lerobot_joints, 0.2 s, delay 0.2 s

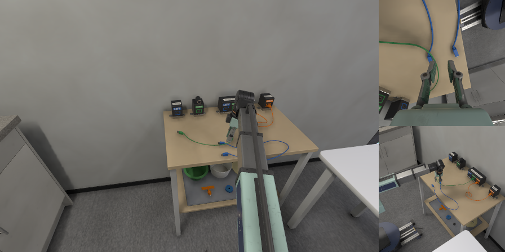R joints 17 99 131 118 10 -103 -85, 713 -166 87, -2 18 -98, -94 34 8, 27. Torso joints 550. Base. Camera 41 156 709, 78 -13 -61, -16 -99 0
{"j1.pos": 17.3, "j2.pos": 99.4, "j3.pos": 130.7, "j4.pos": 118.0, "j5.pos": 10.0, "j6.pos": -103.4, "j7.pos": -85.0, "grip.pos": 28, "t1.pos": 550.1, "forward.pos": 0.0, "left.pos": 0.0, "turn_left.pos": 0.0}

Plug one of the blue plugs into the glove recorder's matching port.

{"j1.pos": 22.3, "j2.pos": 96.5, "j3.pos": 115.4, "j4.pos": 102.9, "j5.pos": 26.8, "j6.pos": -106.2, "j7.pos": -104.6, "grip.pos": 28, "t1.pos": 550.1, "forward.pos": 0.0, "left.pos": 0.0, "turn_left.pos": 0.0}
